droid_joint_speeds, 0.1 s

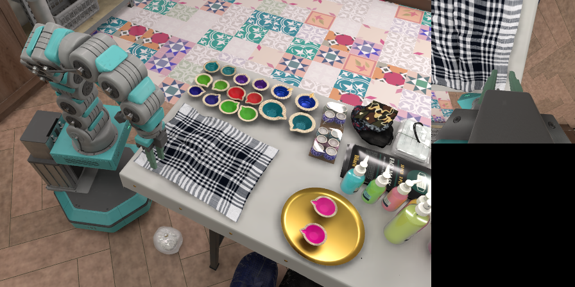R joints 12 2 14 18 -28 33 -1, 408 -252 59, 1 -1 -100, -34 -94 1, 26. Torso joints 207. Camera 642 -753 856, -8 59 -80, 99 14 0

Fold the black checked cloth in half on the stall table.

[-0.24, -0.03, 0.14, -0.02, -0.30, 0.03, 0.12, 0.67, 0.000]
